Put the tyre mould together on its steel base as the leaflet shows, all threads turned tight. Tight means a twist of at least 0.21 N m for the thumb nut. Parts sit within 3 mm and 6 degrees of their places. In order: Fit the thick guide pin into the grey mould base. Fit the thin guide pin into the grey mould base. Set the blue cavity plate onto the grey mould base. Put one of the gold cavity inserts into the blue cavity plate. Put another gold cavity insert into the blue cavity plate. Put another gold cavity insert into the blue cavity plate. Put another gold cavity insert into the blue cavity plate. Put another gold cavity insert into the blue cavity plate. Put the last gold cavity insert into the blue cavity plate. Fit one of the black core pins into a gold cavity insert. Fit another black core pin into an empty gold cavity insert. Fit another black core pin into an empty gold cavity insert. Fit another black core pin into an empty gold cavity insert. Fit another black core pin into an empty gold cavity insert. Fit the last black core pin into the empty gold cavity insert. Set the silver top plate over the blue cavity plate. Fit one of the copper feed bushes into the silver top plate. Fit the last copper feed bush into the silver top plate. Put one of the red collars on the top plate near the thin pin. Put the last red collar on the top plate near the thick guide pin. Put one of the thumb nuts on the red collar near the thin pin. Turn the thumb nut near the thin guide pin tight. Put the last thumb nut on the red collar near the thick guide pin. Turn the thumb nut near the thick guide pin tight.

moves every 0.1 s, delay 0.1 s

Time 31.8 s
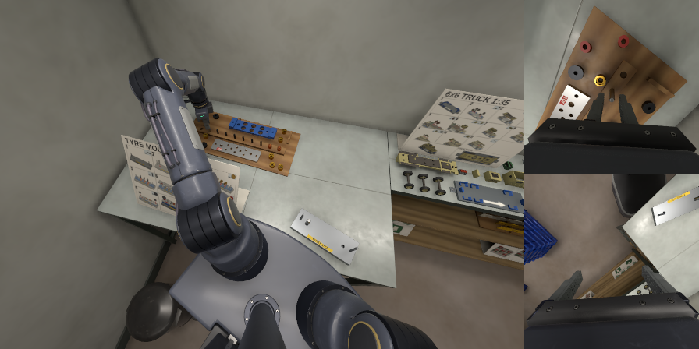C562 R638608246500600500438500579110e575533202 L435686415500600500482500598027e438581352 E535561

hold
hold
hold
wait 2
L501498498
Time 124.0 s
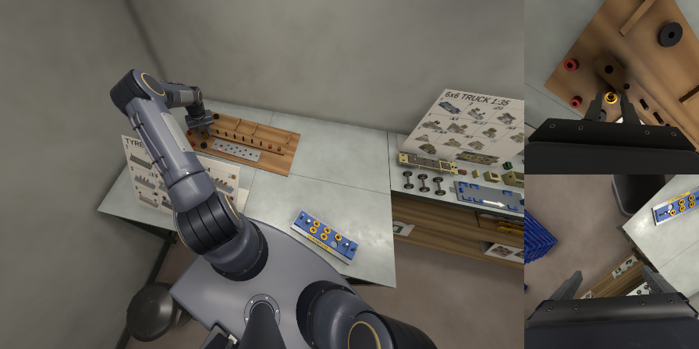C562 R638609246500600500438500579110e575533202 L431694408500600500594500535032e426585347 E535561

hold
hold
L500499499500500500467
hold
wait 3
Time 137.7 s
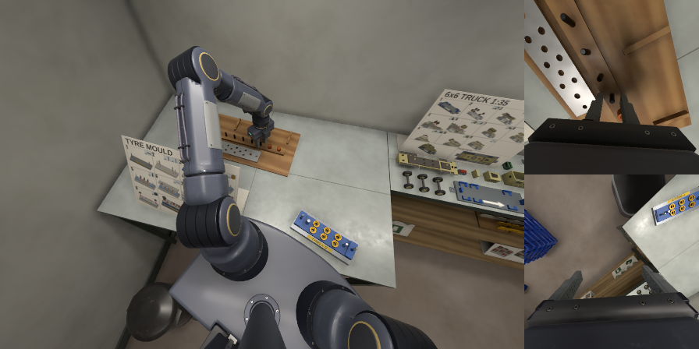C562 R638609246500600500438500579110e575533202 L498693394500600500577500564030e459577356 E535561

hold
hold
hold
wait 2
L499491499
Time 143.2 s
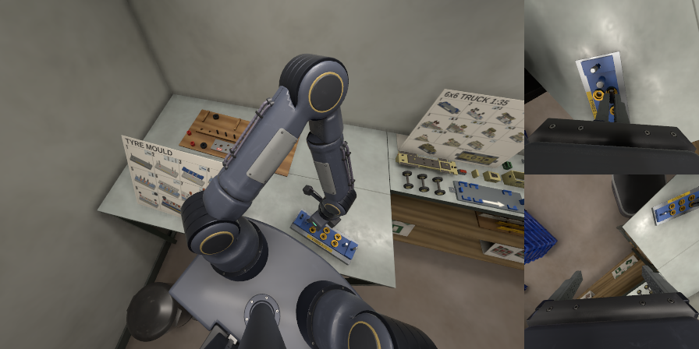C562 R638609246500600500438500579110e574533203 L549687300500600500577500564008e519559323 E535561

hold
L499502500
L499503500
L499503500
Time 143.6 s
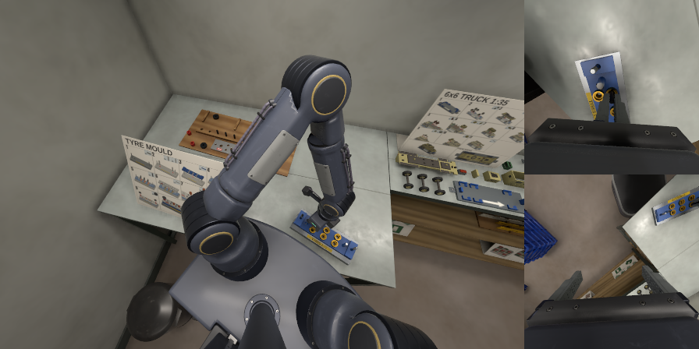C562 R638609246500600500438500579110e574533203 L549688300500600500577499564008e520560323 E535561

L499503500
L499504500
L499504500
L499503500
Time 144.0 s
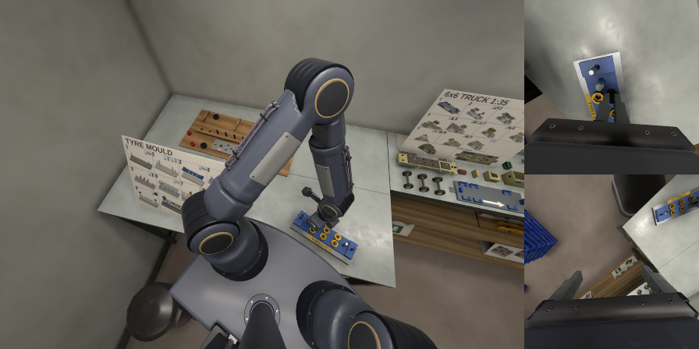C562 R638609246500600500438500579110e574533203 L549689300500600500577499564008e522561322 E535561

hold
hold
L499500500500500500516
hold
hold
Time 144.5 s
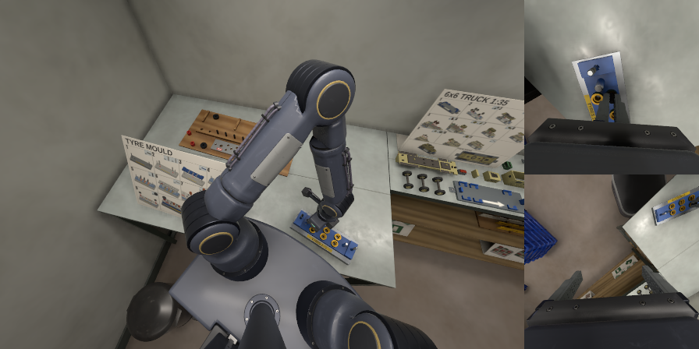C562 R638609246500600500438500579110e574533203 L549690300500600500577500564008e522562322 E535561

hold
hold
hold
L498495499
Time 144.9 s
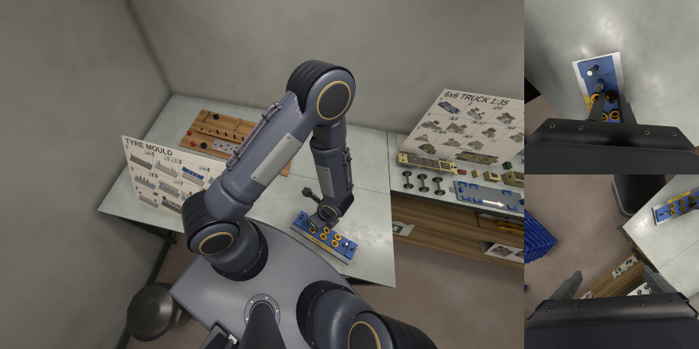C562 R638609246500600500438500579110e574533203 L549690300500600500577500564024e522562322 E535561

L498488499
L497478502
L496469505
L490468514500499500500
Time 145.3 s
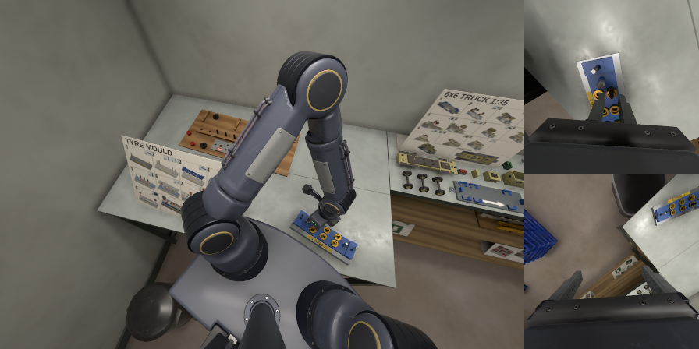C562 R638609246500600500438500579110e574533203 L549683300500600500577499564024e518558323 E535561

L481473526
L475483536499498500500
L471491542500497500500
L469497545500496500500
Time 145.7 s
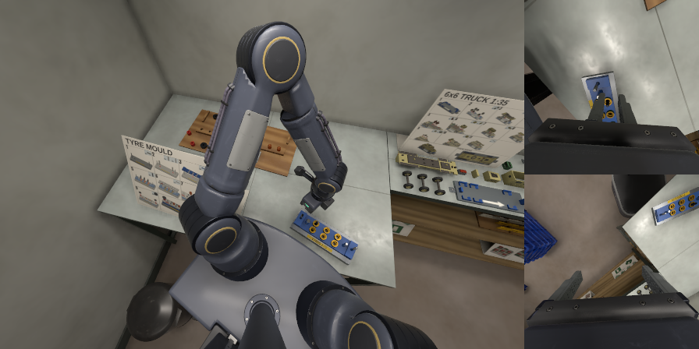C562 R638609246500600500438500579110e574533203 L541673313501600500575500566024e501551330 E535561

L469499546500496500500
L470500546500496500500
L469500546500495500500
L469500545500495500500
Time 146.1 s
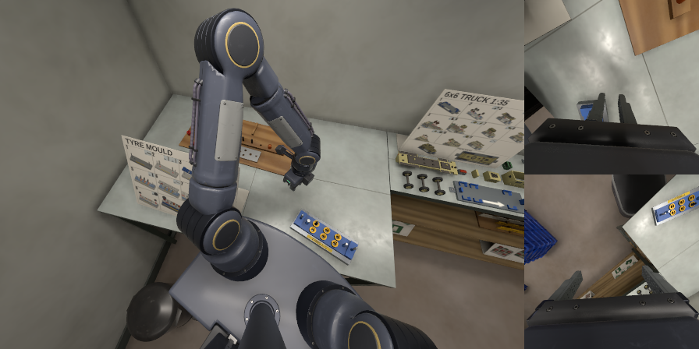C562 R638609246500600500438500579110e574533203 L528673333501600500571500570024e484551336 E535561

L469499546501495500500
L470499545501495501500
L469499546500495501500
L469500546500495500500
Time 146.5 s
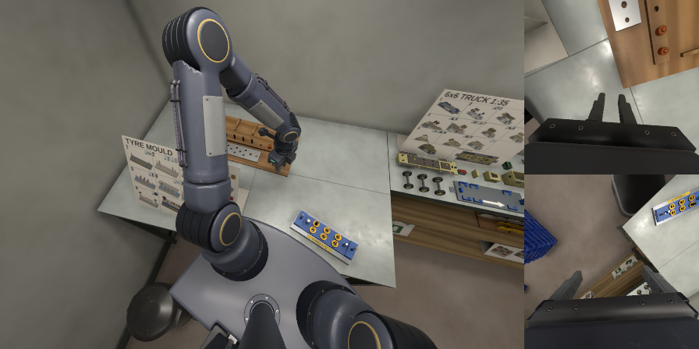C562 R638609246500600500438500579110e574533203 L515673353500600500566500575024e471552339 E535561

L470500544501496500500
L470499545501496500500e477511507
L470499545500496500500
L471500544500496500500
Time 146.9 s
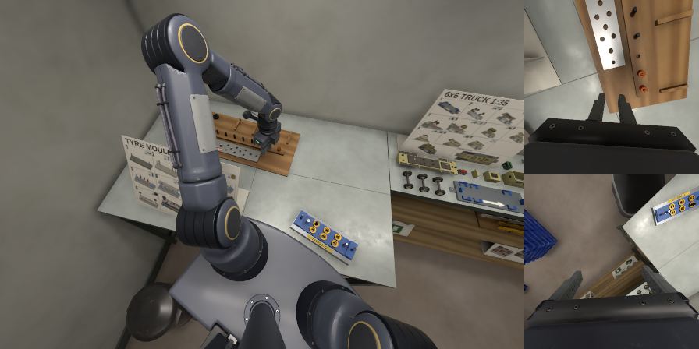C562 R638609246500600500438500579110e575533202 L502673373500600500560500580024e460556342 E535561

L471502544501496500500
L473507541501497500500
L476515535500498500500
L483523526
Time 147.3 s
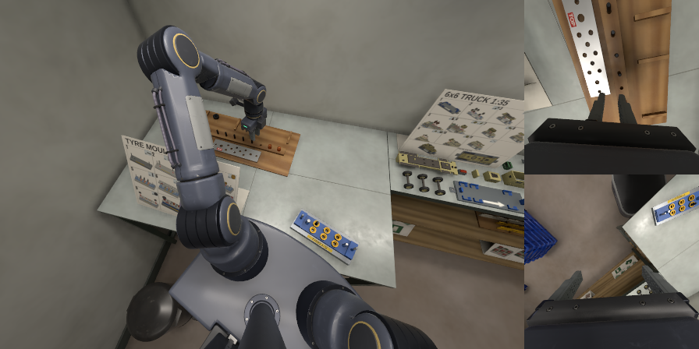C562 R638609246500600500438500579110e575533202 L490675392500600500556500583024e454562346 E535561

L490530514
L496530505
L499526501
L500518500
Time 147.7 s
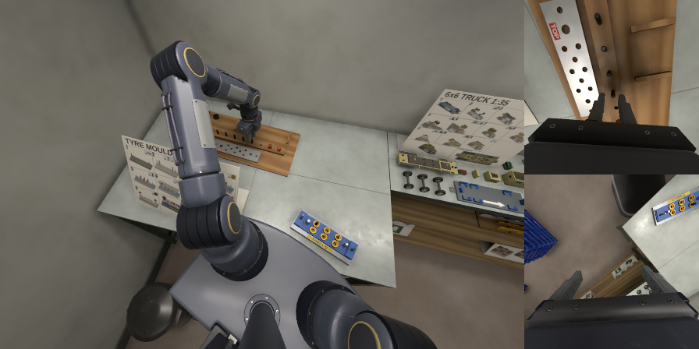C562 R638609246500600500438500579110e575533202 L486688397500600500556500583024e453572353 E535561

L500512499
L500505499
hold
hold
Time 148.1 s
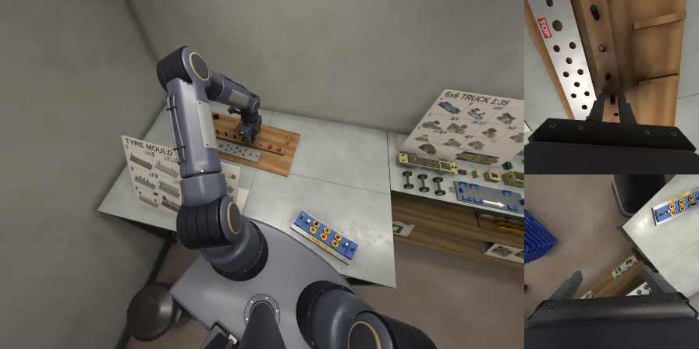C562 R638609246500600500438500579110e575533202 L486693398500600500556500583024e454576355 E535561

hold
hold
hold
L501499498
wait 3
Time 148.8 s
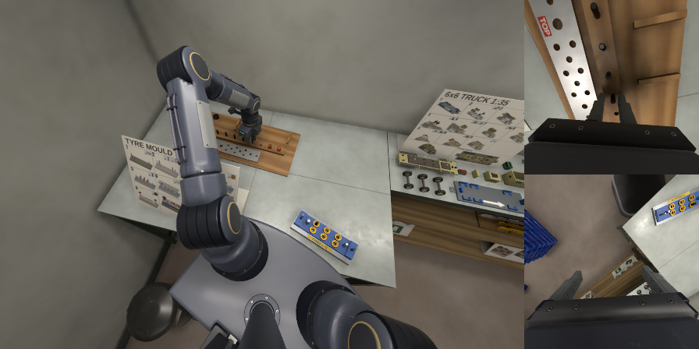C562 R638609246500600500438500579110e575533202 L487693397500600500556500583024e454576355 E535561

L500500499500500500476
hold
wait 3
L499499499
hold
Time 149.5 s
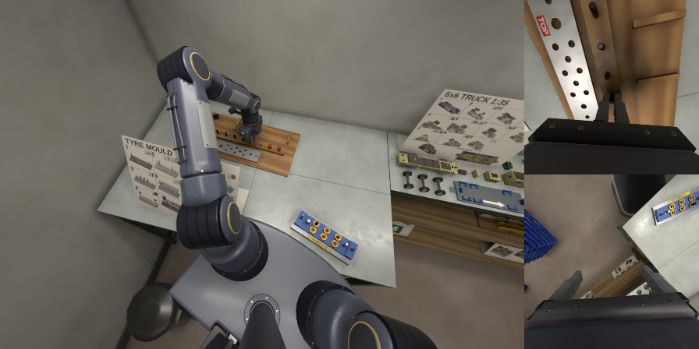C562 R638609246500600500438500579110e575533202 L487693397500600500556500583008e454576355 E535561

hold
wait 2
L499492498
L499483498
L500469496
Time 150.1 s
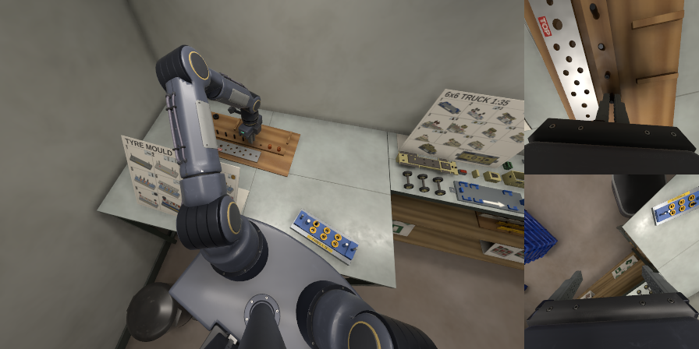C562 R638609246500600500438500579110e574533202 L487691397501600500556500583008e454575354 E535561

L503458493
L510456486
L516462477
L523473466
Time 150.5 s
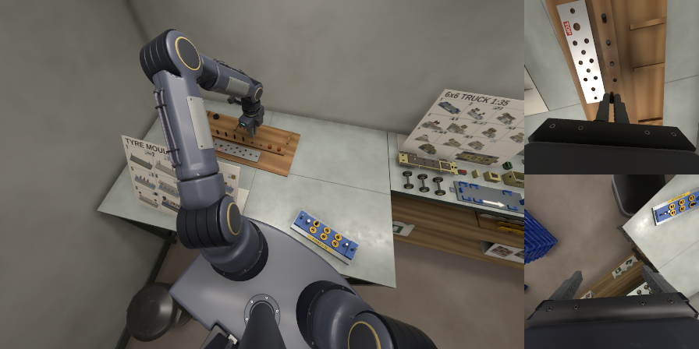C562 R638609246500600500438500579110e575533202 L490674393500600500556500583008e453565348 E535561

L527485459
L530494456500500500500
L530498455
L530500456
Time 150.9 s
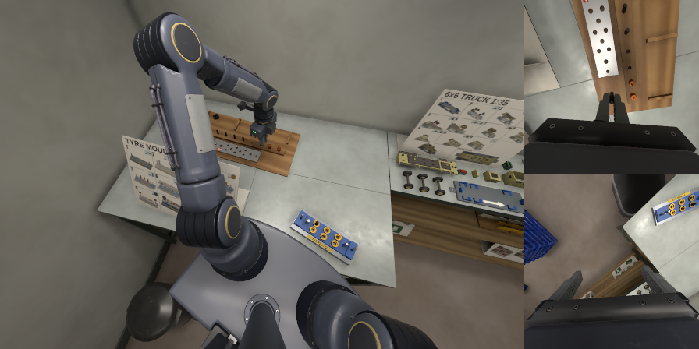C562 R638609246500600500438500579110e575533202 L502668375500600500556500583008e457555341 E535561

L530500456
L530499455e518494496
L530499455
L530500456
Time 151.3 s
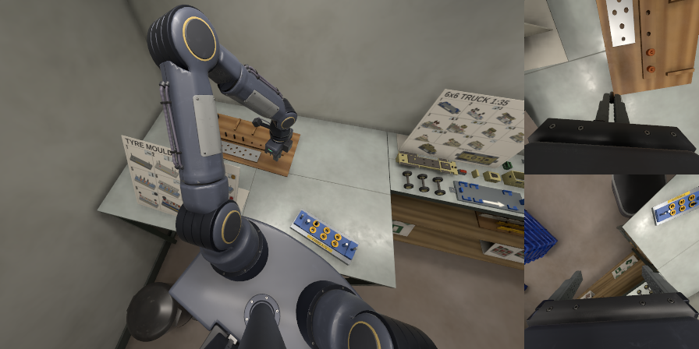C562 R638609246500600500438500579110e574533202 L515668356500600500556500583008e465551338 E535561

L530500456
L530499456
L530499456
L529500456
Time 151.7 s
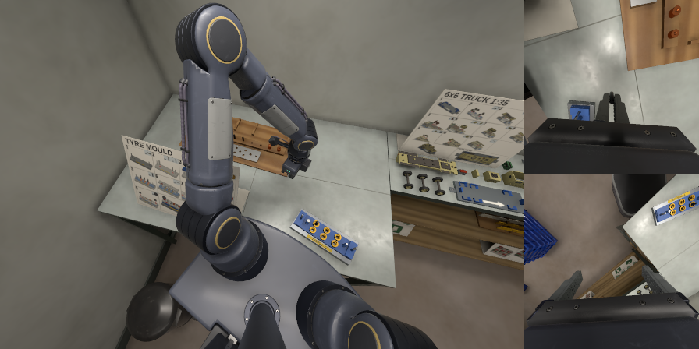C562 R638609246500600500438500579110e574533202 L528668337500600500556500583008e477549336 E535561

L529500456
L529499456
L530499456
L530500456
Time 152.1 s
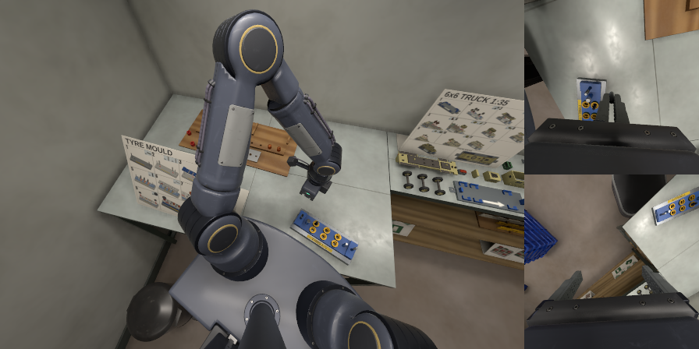C562 R638609246500600500438500579110e574533203 L541669318500600500556500583008e492549331 E535561

L530502456
L527508459
L524516463
L517526475
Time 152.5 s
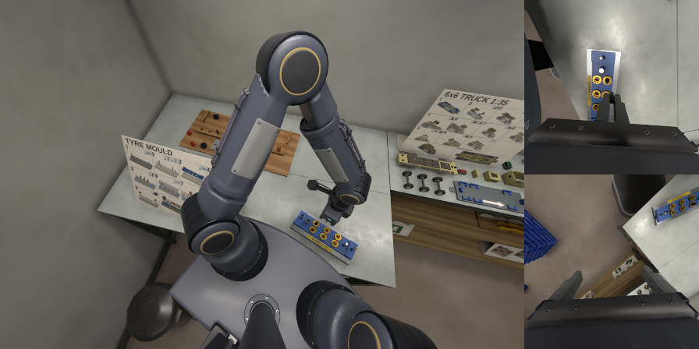C562 R638609246500600500438500579110e574533203 L554671300500600500556500583008e508551323 E535561

L511533484
L504528493
L500519498e515512497
L498509500e506506500
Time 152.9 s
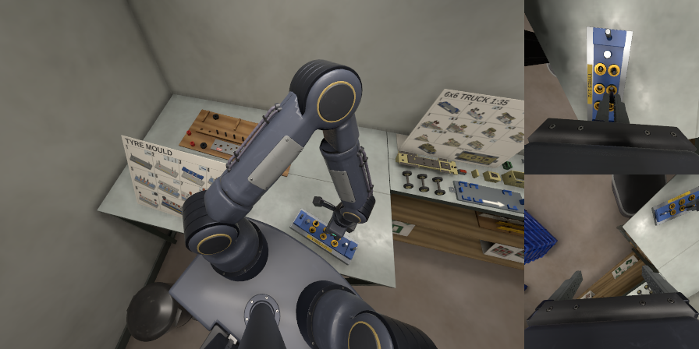C562 R637609246500600500438500579110e574533203 L558684294500600500556500583008e522559318 E535561

Le502503500
L499499500501500500500
L499499500
hold
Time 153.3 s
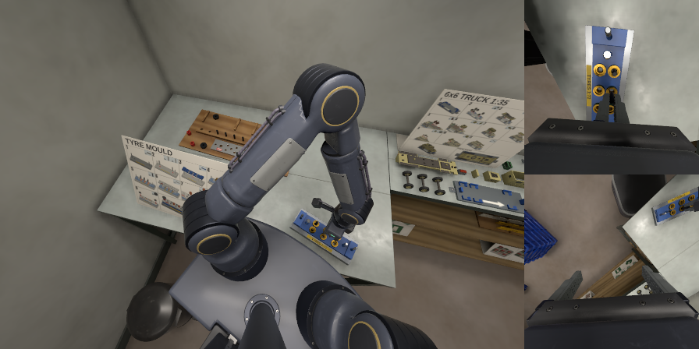C562 R638609246500600500438500579110e574533203 L558685293500600500556500583008e524560317 E535561

hold
hold
hold
L498499501
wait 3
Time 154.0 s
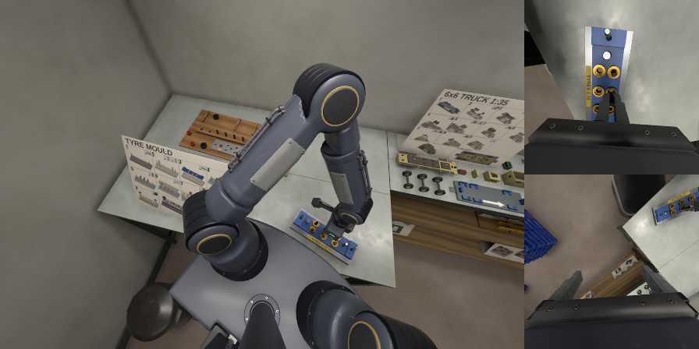C562 R638609246500600500438500579110e574533203 L558685294500600501556500583008e524560317 E535561

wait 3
L499501499
L498503499
L498504500499500499500
L499503500
hold
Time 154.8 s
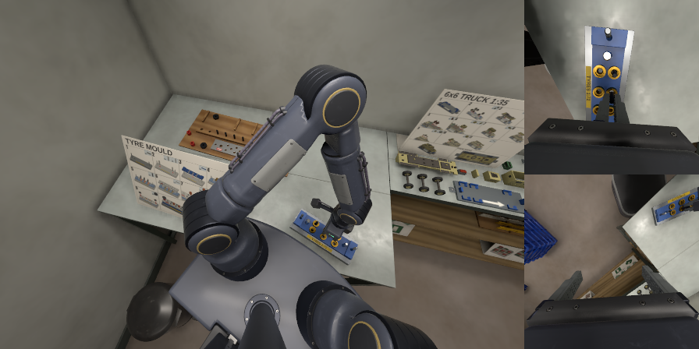C562 R638609246500600500438500579110e574533203 L558686294500600500556500583008e525560317 E535561

L499501499
L499502499
L499503500
L499504500
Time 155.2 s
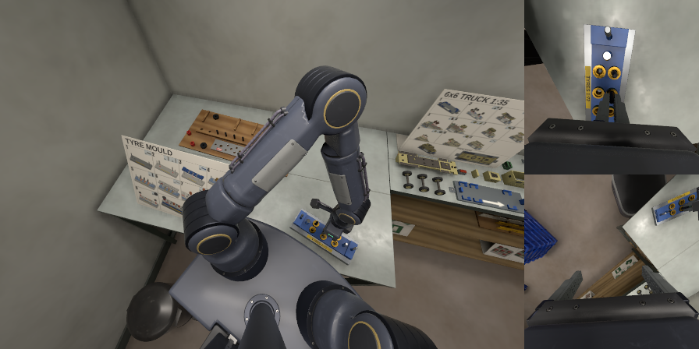C562 R638609246500600500438500579110e574533203 L558687294501600500556500583008e525561317 E535561

L499504500
L499503500
L499503500
L498503500
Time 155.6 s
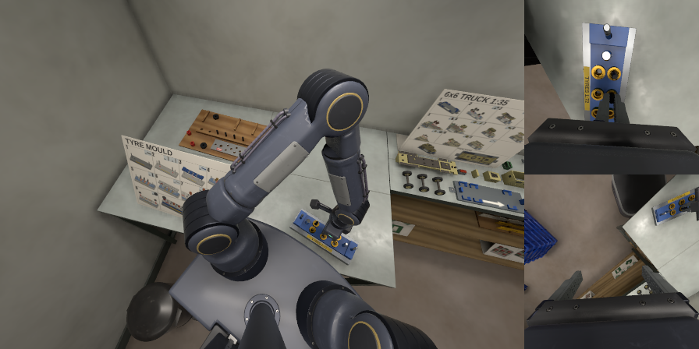C562 R638609246500600500438500579110e574533203 L558689294501600500556500583008e527562317 E535561

hold
hold
L499499500
hold
hold
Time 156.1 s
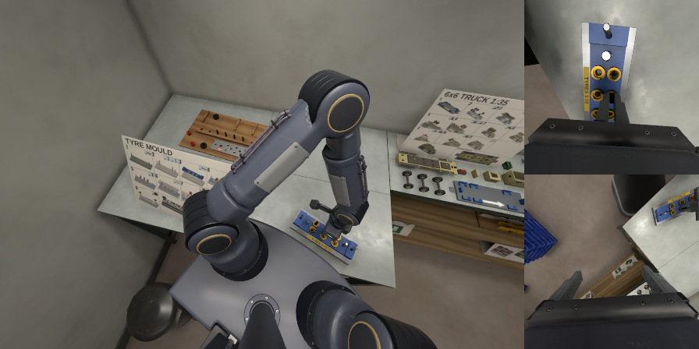C562 R638609246500600500438500579110e574533203 L558690294501600500556500583008e527563317 E535561

hold
L499500500500500500516
hold
hold
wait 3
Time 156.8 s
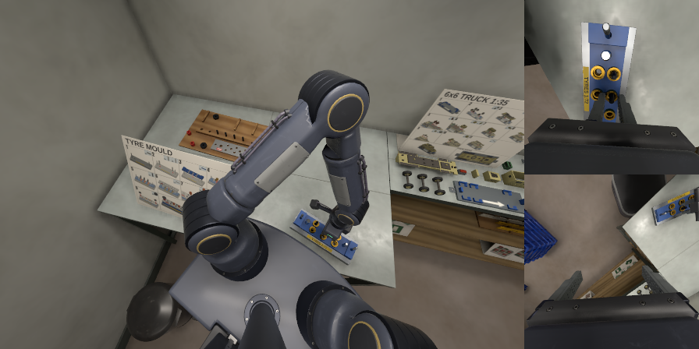C562 R638609246500600500438500579110e574533203 L558690294500600500556500583024e527563317 E535561

hold
L498495499
L498488499
L496478502
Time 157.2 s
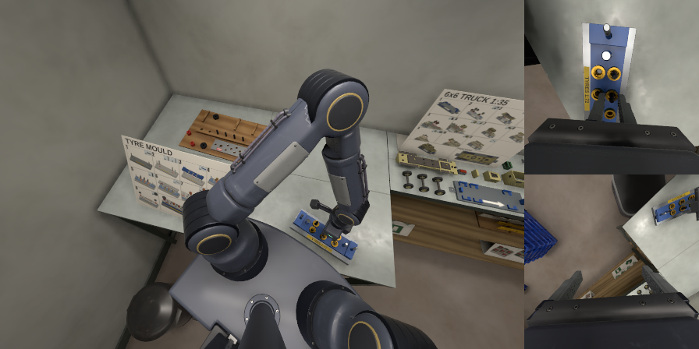C562 R638609246500600500438500579110e574533203 L558688294500600500556500583024e527562317 E535561

L494468506
L487468515
L478475526
L472485535
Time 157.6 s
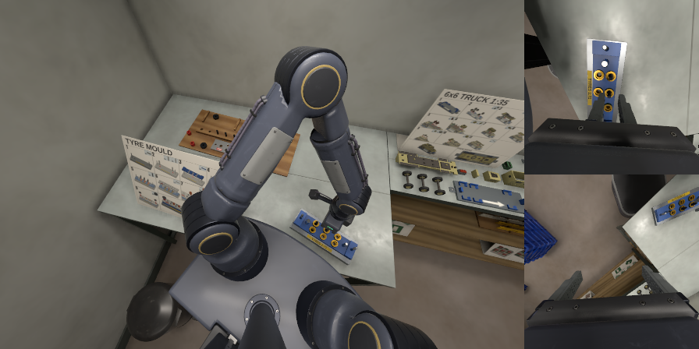C562 R637609246500600500438500579110e574533203 L554676299501600500556500583024e516555321 E535561

L469493539
L467498540
L466499542
L467500542
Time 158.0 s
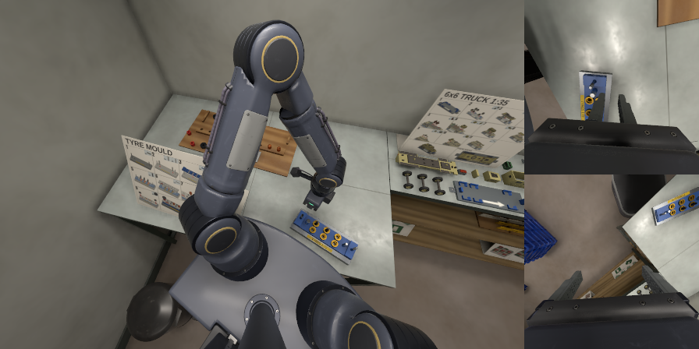C562 R638609246500600500438500579110e574533203 L541673316501600499556500583024e500551329 E535561

L467500541
L466500541
L467500540
L467500542
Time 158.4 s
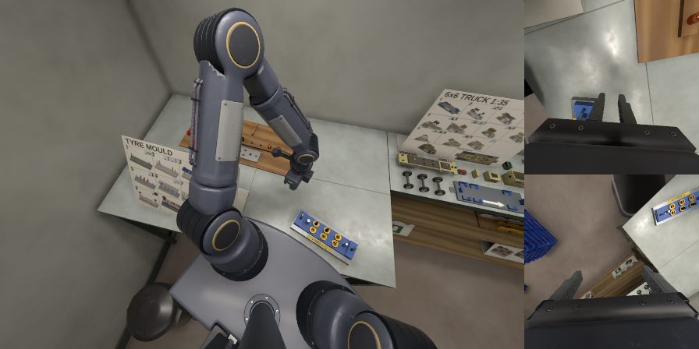C562 R638609246500600500438500579110e574533203 L527674334501600499556500583024e484550336 E535561

L468500541
L468499541
L466499542
L467500542
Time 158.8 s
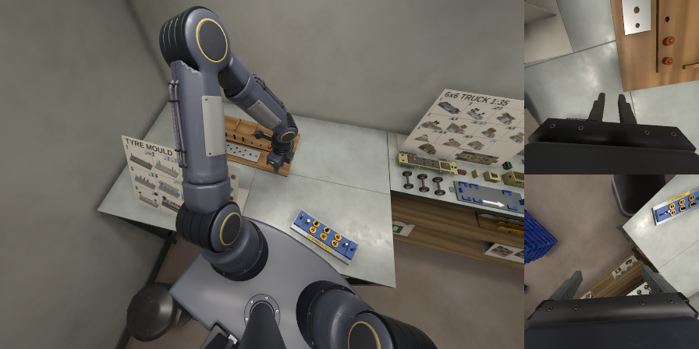C562 R638609246500600500438500579110e574533202 L513674352501600499556500583024e470551339 E535561

L468500541
L468499541
L467499541
L467500540
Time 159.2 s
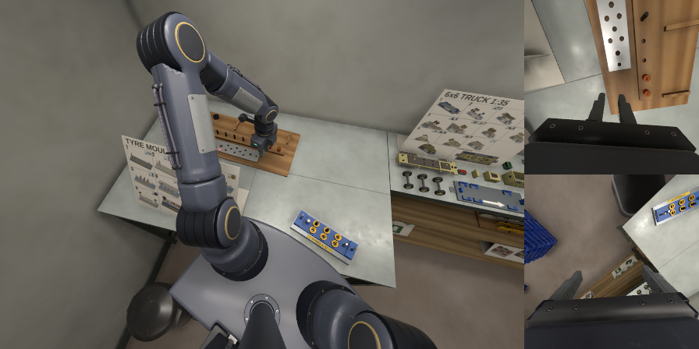C562 R638609246500600500438500579110e575533202 L499674371501600500556500583024e459554341 E535561

L467500541
L468501540
L468503540
L472511536
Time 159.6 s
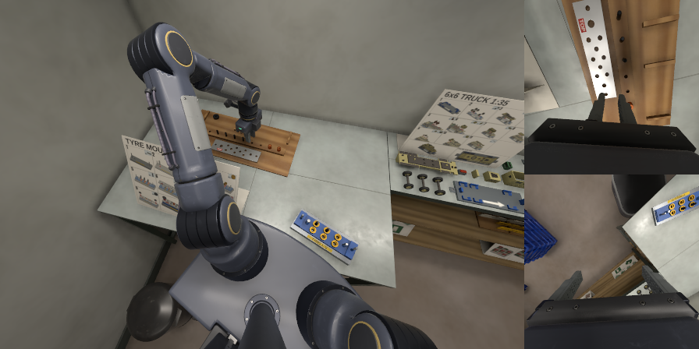C562 R638609246500600500438500579110e575533202 L485674389501600499556500583024e451560344 E535561

L476519531e490527516
L484526520
L493529508
L498528502
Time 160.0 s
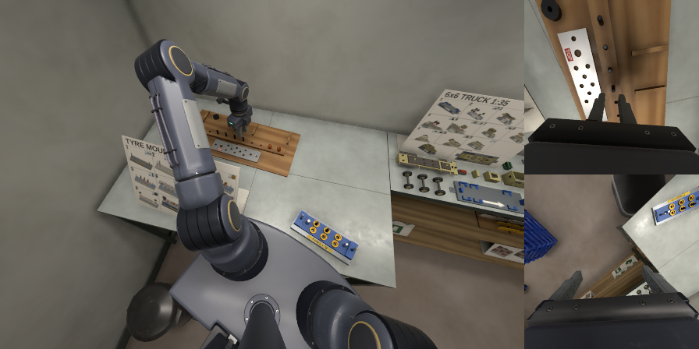C562 R638609246500600500438500579110e575533202 L476684400501600499556500583024e447570350 E535561

L500522500
L500516499
L500509499
L500504499
